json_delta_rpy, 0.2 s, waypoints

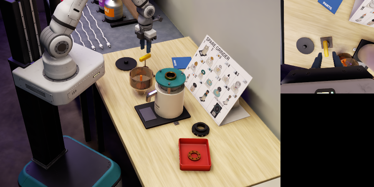R 240 423 181, 0 0 -100, 97 -24 0, 34. Base. Camera 1201 -1017 1343, -43 63 -64, 82 57 0

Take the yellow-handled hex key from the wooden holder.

{"arm": {"position": {"x": -1.1, "y": 1.6, "z": -10.0}, "rotation": {"roll": 0.1, "pitch": -0.3, "yaw": 0.8}}, "base": {"forward": 0.9, "left": 0.0, "turn_left": 0.0}}
